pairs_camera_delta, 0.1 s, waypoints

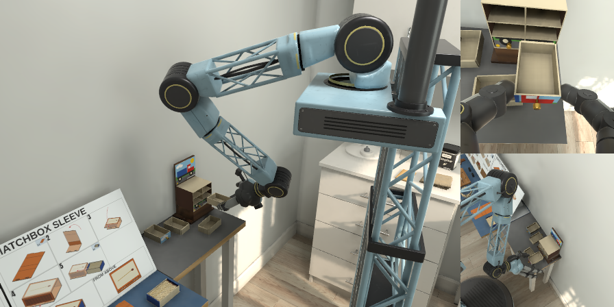R -9 189 1496, -63 33 71, 61 -35 71, 50, tips 0 -38 176, 30 100 174, 0 36 178, -30 100 173. Camera 1653, 1 -92 -40

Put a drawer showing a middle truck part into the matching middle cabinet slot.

position x=-5 y=-7 z=+13 rotation rx=+0.4 ry=+0.2 rz=+0.2 grip=-15 thumb thumb_x=+0 thumb_y=+5 thumb_z=-1 index index_x=+0 index_y=+0 index_z=+0 middle middle_x=+0 middle_y=-6 middle_z=-1 ring ring_x=+0 ring_y=+0 ring_z=+0
